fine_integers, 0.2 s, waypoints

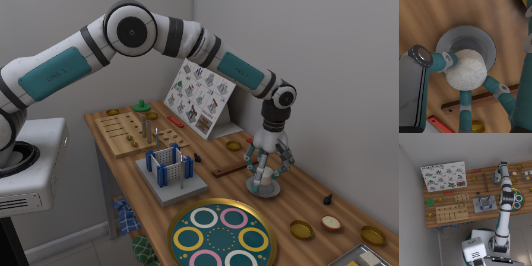R 739 -6 891, 0 0 -100, -49 87 0, 48, tips 0 -30 146, 100 -33 139, 19 27 146, -19 26 146, -100 -32 140. Base. Camera 340 -638 1416, 24 84 -49, 96 -26 3
73853,-644,89103,-8039,30365,-22,4770,0,-3019,14620,10006,-3270,13907,1940,2703,14608,-1874,2603,14644,-9954,-3232,13990,0,0,0

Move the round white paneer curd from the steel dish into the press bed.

73044,-375,94592,-7959,30362,-9,3220,0,-2445,14396,9306,-3070,14307,1728,2373,14455,-1625,2092,14473,-9454,-3032,14290,3,-51,0
